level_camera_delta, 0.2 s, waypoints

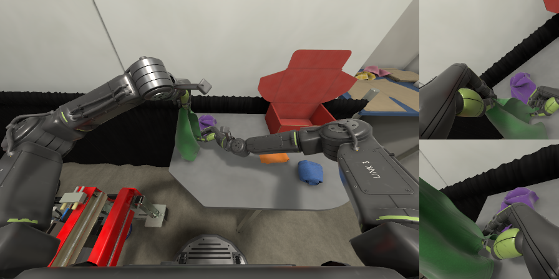R -51 499 461, -89 45 8, 8 -3 100, 0, tips 16 44 122, 22 56 125, 4 56 125, -13 52 122, -27 54 109. L -80 292 423, 3 97 25, -12 25 -96, 0, tips 12 -44 124, 19 -51 126, 4 -50 126, -13 -47 121, -27 -49 110. Base. Head 0 48. Camera 1360, 0 74 67, 100 0 0

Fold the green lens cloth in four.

R500500500t501509496i499492497m500497499l500500500 L500500500500500500501t506474488i500516493m501508496r500500500l500500500 B500500500
